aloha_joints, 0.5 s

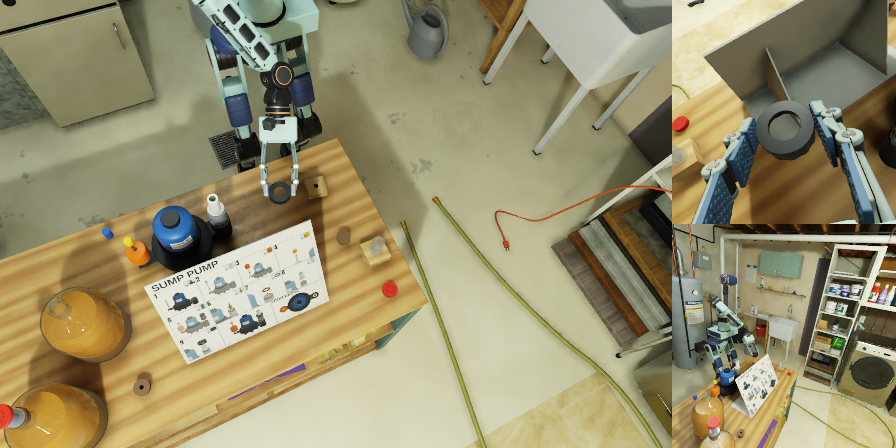R joints 63 47 59 126 40 -45 119, 611 -179 240, 74 -30 -60, -37 -93 0, 56. Torso joints 394. Base. Camera 1186 -387 1388, -34 24 -91, 42 90 8
[1.107, 0.817, 1.032, 2.192, 0.703, -0.781, 2.082, 0.41, 0.394, 0.000, 0.000, 0.000]

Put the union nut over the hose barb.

[1.210, 0.765, 0.962, 2.059, 0.805, -0.673, 2.033, 0.34, 0.394, 0.000, 0.000, 0.000]
